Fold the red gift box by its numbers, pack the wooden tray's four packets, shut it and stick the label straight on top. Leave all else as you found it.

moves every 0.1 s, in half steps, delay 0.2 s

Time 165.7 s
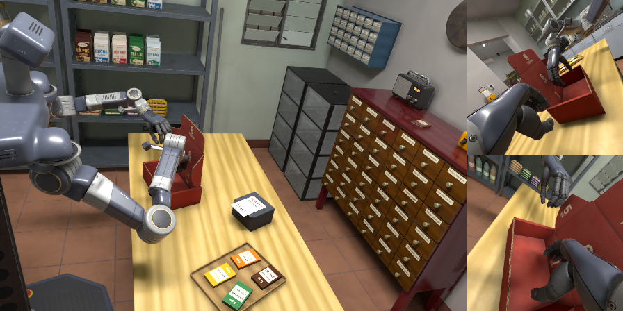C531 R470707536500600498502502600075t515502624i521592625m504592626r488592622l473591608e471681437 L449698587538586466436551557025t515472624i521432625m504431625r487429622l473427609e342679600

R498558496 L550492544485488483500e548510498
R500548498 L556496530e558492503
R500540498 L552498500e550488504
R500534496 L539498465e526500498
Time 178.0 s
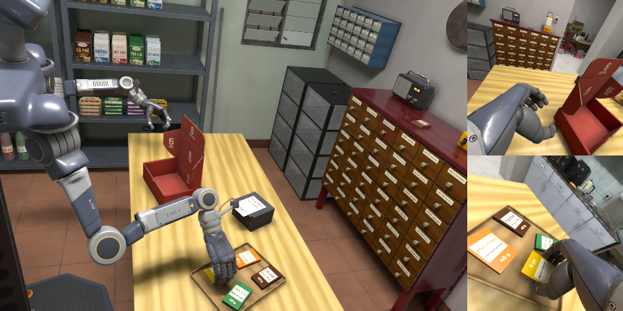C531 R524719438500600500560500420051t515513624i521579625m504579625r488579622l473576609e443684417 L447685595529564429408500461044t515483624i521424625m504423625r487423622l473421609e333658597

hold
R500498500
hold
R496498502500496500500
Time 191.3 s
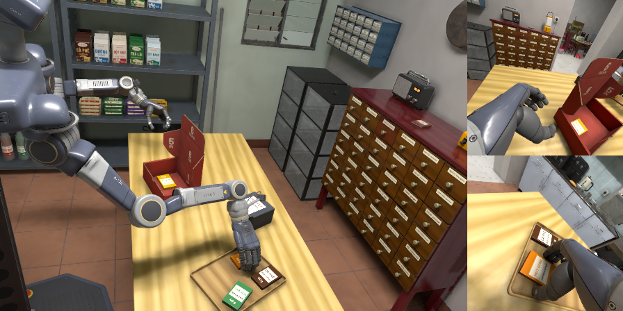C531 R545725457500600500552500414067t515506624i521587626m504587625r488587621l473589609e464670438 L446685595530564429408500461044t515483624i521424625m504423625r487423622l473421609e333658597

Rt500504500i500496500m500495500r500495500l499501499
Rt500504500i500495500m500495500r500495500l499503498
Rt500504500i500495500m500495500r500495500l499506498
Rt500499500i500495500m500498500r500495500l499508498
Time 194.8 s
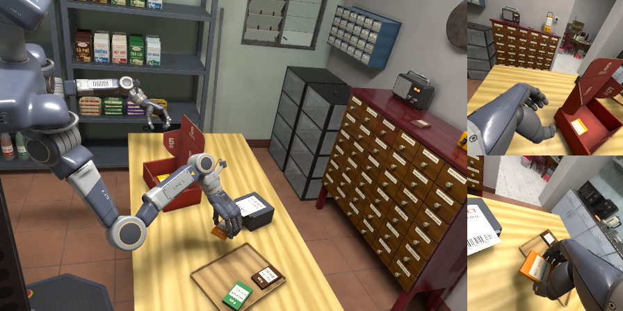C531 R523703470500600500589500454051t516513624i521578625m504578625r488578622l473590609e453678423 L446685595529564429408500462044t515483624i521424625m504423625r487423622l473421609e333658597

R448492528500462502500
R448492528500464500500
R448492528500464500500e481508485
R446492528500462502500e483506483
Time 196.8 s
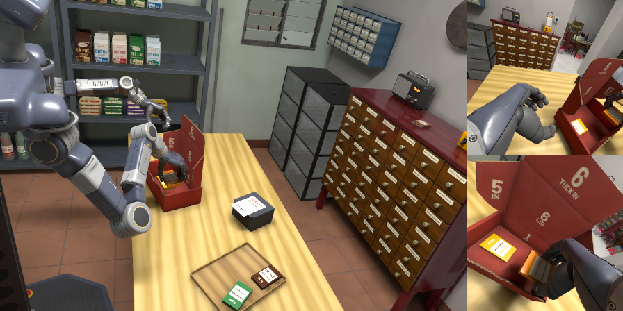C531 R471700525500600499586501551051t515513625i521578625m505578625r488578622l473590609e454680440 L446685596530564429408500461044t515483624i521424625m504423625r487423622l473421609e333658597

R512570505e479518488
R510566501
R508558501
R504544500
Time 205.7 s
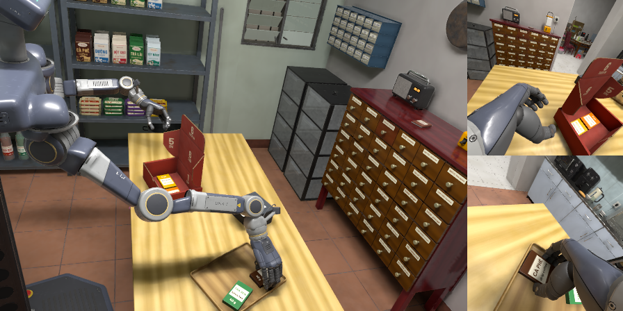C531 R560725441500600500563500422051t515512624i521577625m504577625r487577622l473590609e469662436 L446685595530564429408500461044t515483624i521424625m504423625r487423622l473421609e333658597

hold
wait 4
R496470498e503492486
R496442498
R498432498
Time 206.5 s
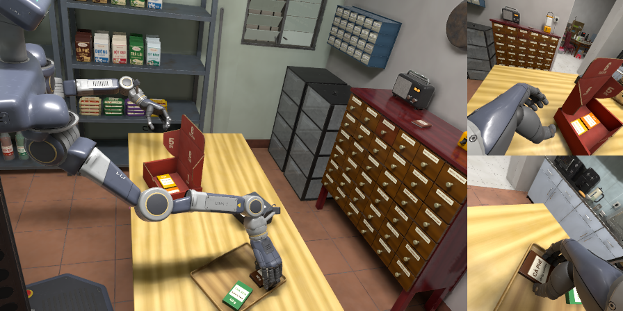C531 R560724442500600500563500422051t515511625i521577625m504577626r488577622l473590609e469662436 L446685595530564429408500461044t515483624i521424625m504423625r487423622l473421609e333658597

R498438500
R498460500
hold
hold
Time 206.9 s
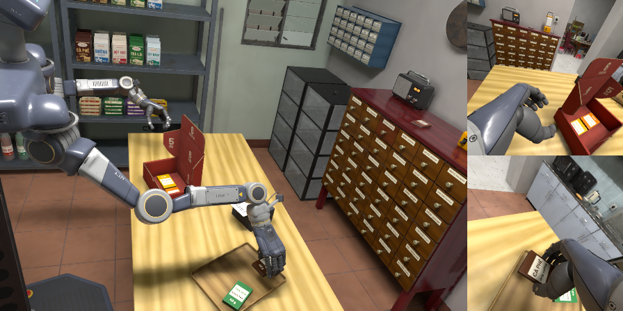C531 R560710441500600500563500422051t515511625i521577625m504577626r488577622l473590609e470660432 L446685595530564429408500461044t515483624i521424625m504423625r487423622l473421609e333658597

hold
R469490518500484500500
R439482537500468500500
R425480544500462500500
R425478546500462500500e459540461
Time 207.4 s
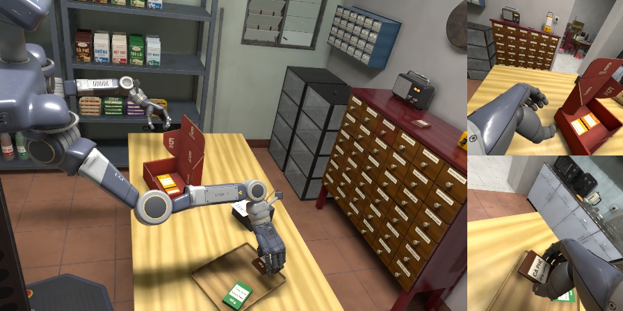C531 R560710442500600500564500423051t515512625i521577625m504577626r488577622l473590609e468662429 L447685595529564429408500461044t515483624i521424625m504423625r487423622l473421609e333658597

R425480548500462500500e461532467
R425480548500462502500
R425482548500462502500t499508499
R425484546502462502500
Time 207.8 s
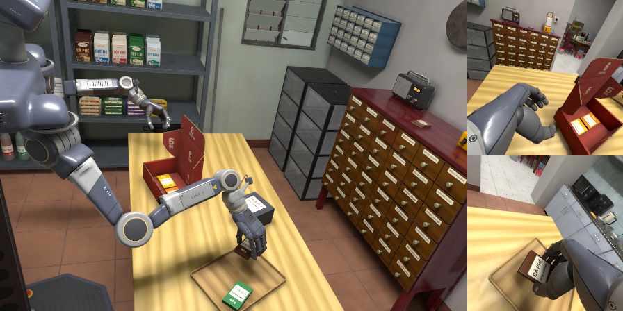C531 R542705453501600499585499447051t515511625i521577625m504577626r488577622l473590609e458672420 L446685595530564429408500461044t515483624i521424625m504423625r487423622l473421609e333658597

R425486546502462502500e469522484
R427488548500462502500e473516486
R427490548500462500500e473516490
R427492546500462500500
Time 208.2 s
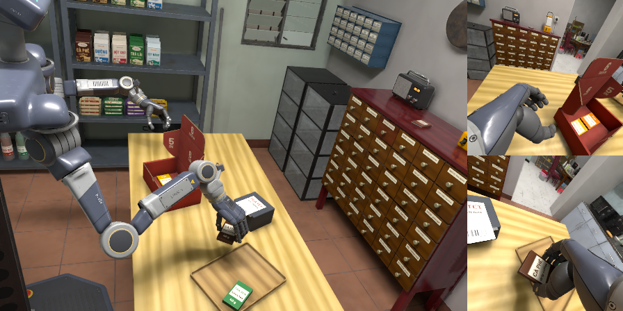C531 R526701464500600500596500474051t515511624i521577625m504577626r488577622l473590609e450678416 L446685595529564429408500461044t515483624i521424625m504423625r487423622l473421609e333658597

R427492546500462502500
R427492546500462502500
R427492546500462500500e480510496
R425492546502462500500e484508495
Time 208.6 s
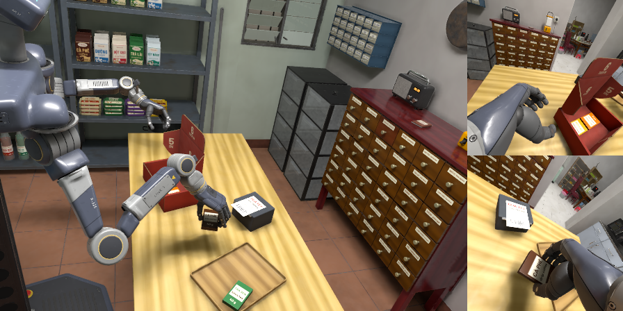C531 R510700474500600500600500503051t515511624i521577625m504577626r488577622l473590609e443682415 L446685595529564429408500461044t515483624i521424625m504423625r487423622l473421609e333658597

R425492548502462502500
R428492550500462502500
R426492560500466500500
R425494570500472500500e518500527
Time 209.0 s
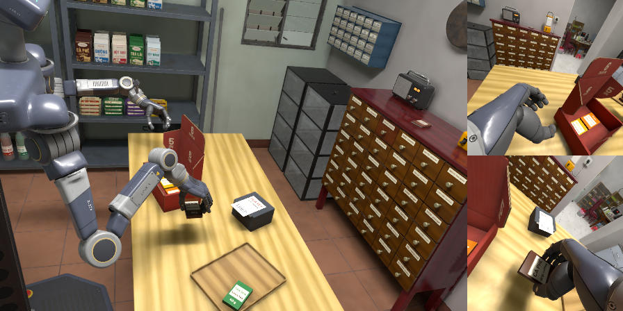C531 R494698485500600500595500531051t515511624i521577625m504577626r488577622l473590609e439685414 L446685595530564429408500461044t515483624i521424625m504423625r487423622l473421609e333659597

R430498582500484502500e535494543
R439498587500494502500e545492563
R447498590e546492575
R451500590e540488581
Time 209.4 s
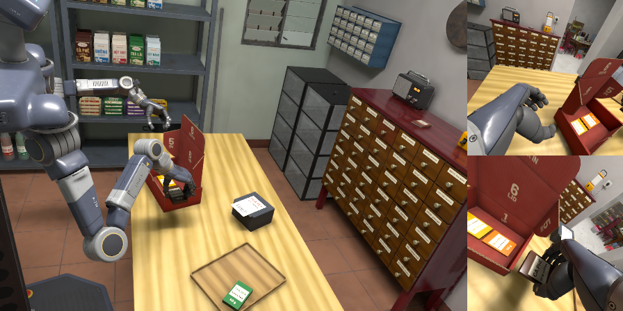C531 R478697501500600500587500550051t515511624i521577625m504577626r488577622l473590609e443685420 L446685595530564429408500461044t515483624i521424625m504423625r487423622l473421609e333658597

R459502587e534484582
R469504587e530480580
R475504586e524480580
R477504586e518478579
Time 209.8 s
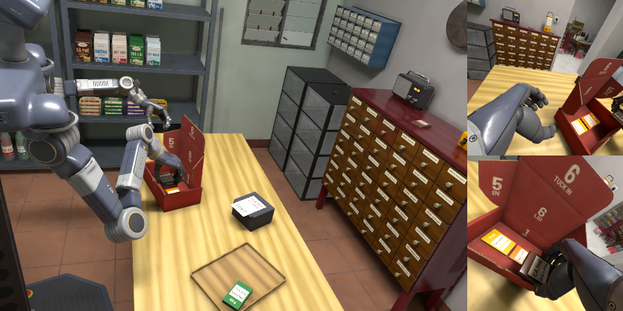C531 R467697521500600499586501551051t515511624i521577625m504577626r488577622l473590609e452682438 L446685596530564429408500461044t515483624i521424625m504423625r487423622l473421609e333658597

R478504584e512476577
R478506582e504476574
R485524569e496486554
R496544552
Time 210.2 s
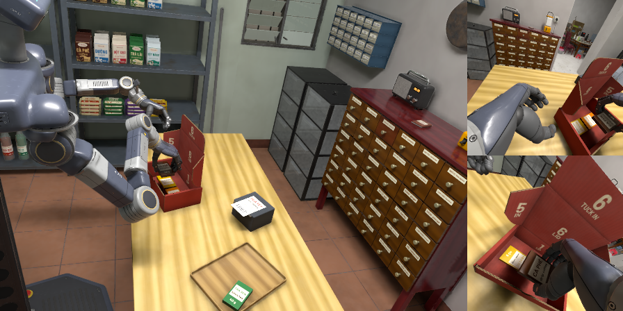C531 R462699540500600499586501550051t515511624i521577625m504577626r488577622l473590609e456677456 L446685596530564429408500461044t515483624i521424625m504423625r487423622l473421609e333658597

R506560530
R511568511
R510564501
R508552499
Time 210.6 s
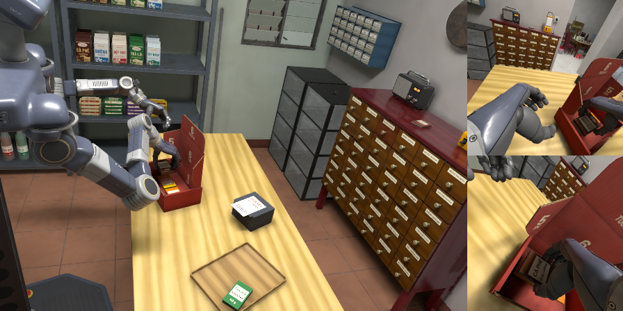C531 R461707553500600499586501551051t515511624i521577625m504577626r488577622l473590609e454676464 L446685596530564429408500461044t515483624i521424625m504423625r487423622l473421609e333658597

R504540500e496506494
R500530498
R500514496
R500504496
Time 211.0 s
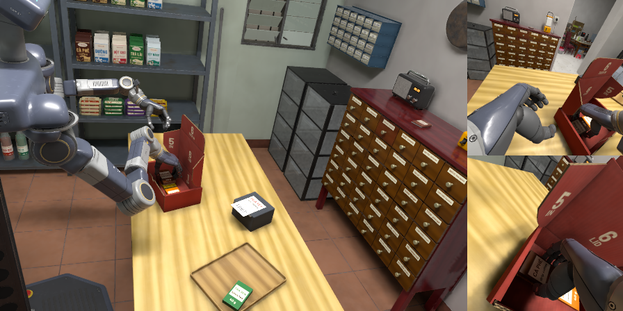C531 R463720554499600500586501551051t515511624i521577625m504577626r488577622l473590609e451679462 L446685595530564429408500461044t515483624i521424625m504423625r487423622l473421609e333658597

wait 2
Rt500504500i500498500m500499500
Rt500501500i500499500m500499500r500499500
Rt500499500i500501500m500501500r500502500l500501500
Rt500497500i500503500m500503500r500503500l500503499
Rt500496500i500504500m500505500r500505500l500504498
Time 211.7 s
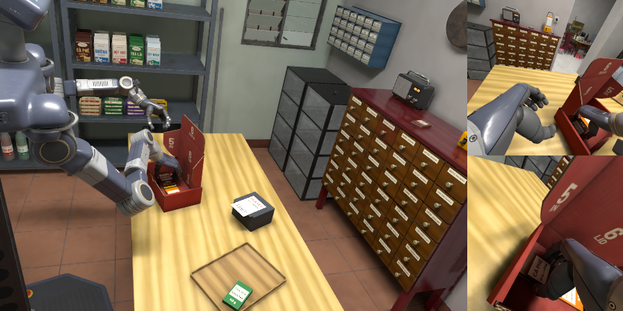C531 R463722554500600500586500551052t515510624i521577625m504577626r488576622l473590609e451680462 L446685596530564429408500461044t515483624i521424625m504423625r487423622l473421609e333658597

Rt500493500i500509500m500510500r500510500l500507497
Rt500497500l500504499
Rm500505500l499502499
Rt500502500l500498501
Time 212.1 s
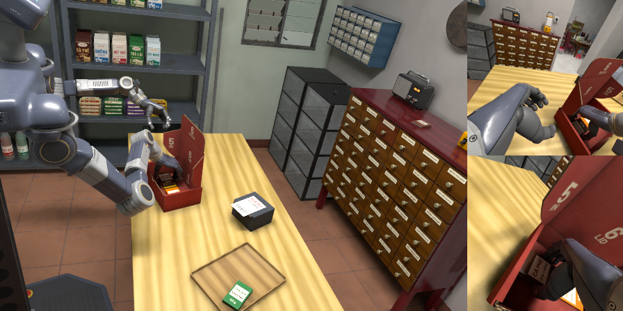C531 R463722554500600500586501551064t515505625i521584626m504585626r488584622l473594607e451680462 L446685596530564429408500461044t515483624i521424625m504423625r487423622l473421609e333658597

Rl500496502
Rt500501500l500495502
hold
R498478496
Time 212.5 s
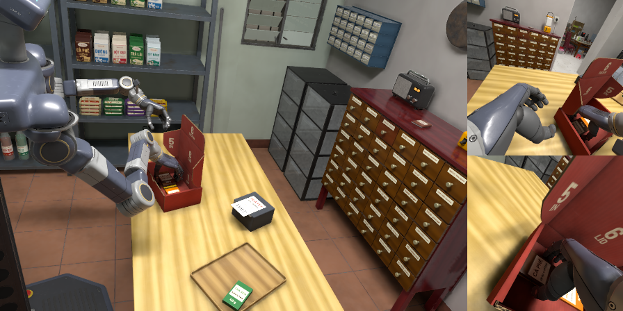C531 R463722554500600500586501551066t515506624i521587625m504587626r488588622l473593608e451680462 L446685596530564429408500461044t515483624i521424625m504423625r487423622l473421609e333658597

R494434494
R487406485
R478406470e520480502
R482426445
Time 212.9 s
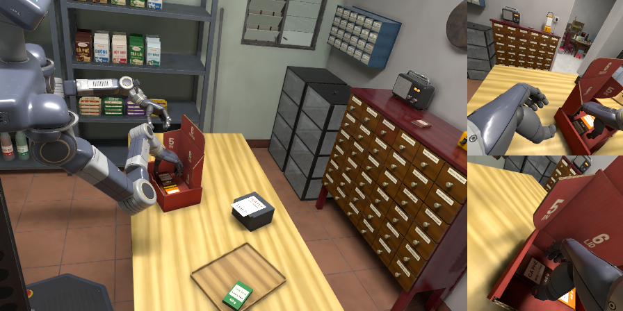C531 R462713553500600500586500551066t515506624i521587625m504587626r488588622l472590609e452678462 L446685596530564429408500461044t515483624i521424625m504423625r487423622l473421609e333658597

R502456420
R520478402
R530488395e493522410
R532490395e487520407
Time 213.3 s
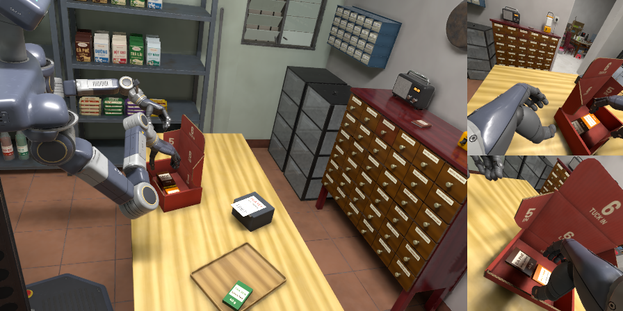C531 R461699540500600500586500551066t515506624i521587625m504587626r488588622l472590609e455678457 L446685596530564429408500461044t515483624i521424625m504423625r487423622l473421609e333658597

R536492399e475520410
R541494403e467518414
R545496404e463514417
R551498406e460510423
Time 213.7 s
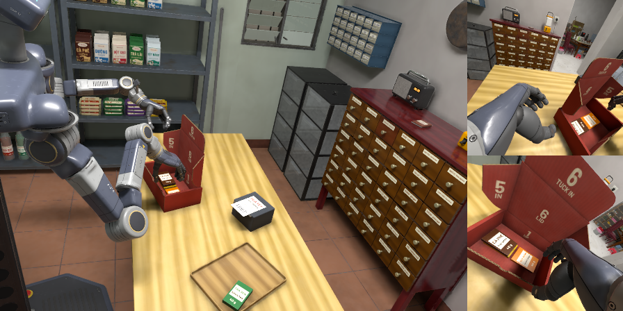C531 R469697518500600500586500551066t515506624i521587625m504587626r488588622l472590609e451683437 L446685595530564429408500461044t515483624i521424625m504423625r487423622l473421609e333658597

R553500406e458506429
R555500407498508500500e463502441
R559504409498518500500e471500456
R561504413496526500500e480498469
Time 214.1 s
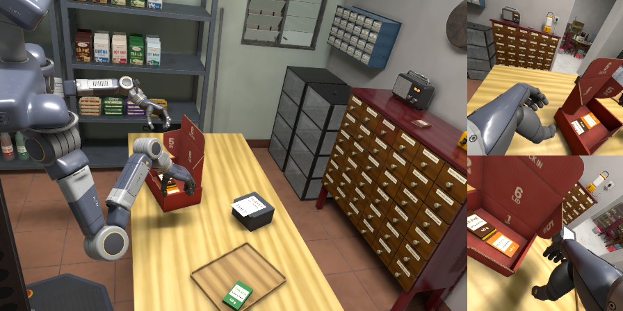C531 R480697497500600500587500550066t515506624i521587625m504587626r488588622l472590609e442685420 L446685595530564429408500461044t515483624i521424625m504423625r487423622l473421609e333658597

R564504417494534500500e490496479
R564506419494536498500e497492484
R564506419494538498500e503492486
R564504419494538498500e507490489
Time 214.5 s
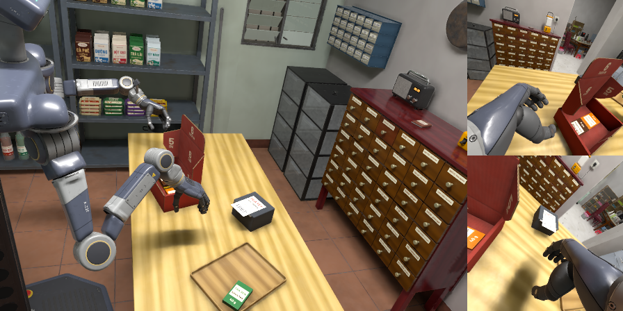C531 R494698479499600497595502531066t515506624i521587625m504587626r488588622l472590609e436685412 L446685595530564429408500461044t515483624i521424625m504423625r487423622l473421609e333658597

R564506419494536500500e511488491
R564506419496536500500e515486491
R564506421496538498500e519484490
R564504421494538498500e523482492
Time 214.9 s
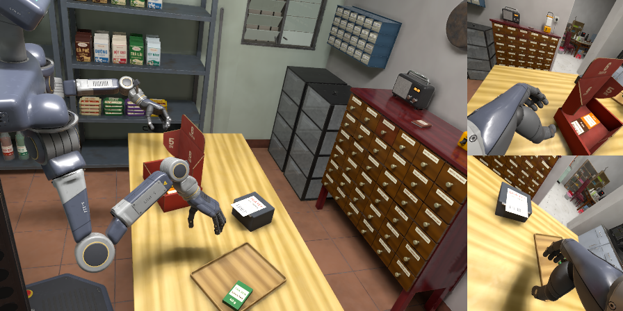C531 R508700461497600494600503503066t515506624i521587625m504587626r488588622l472590609e437683409 L446685595530564429408500461044t515483624i521424625m504423625r487423622l473421609e333658597

R562504421494536498500e528480496
R562506419494536498500e530478496
R564506419494536498500e532474500
R564504421496536500500e536470503
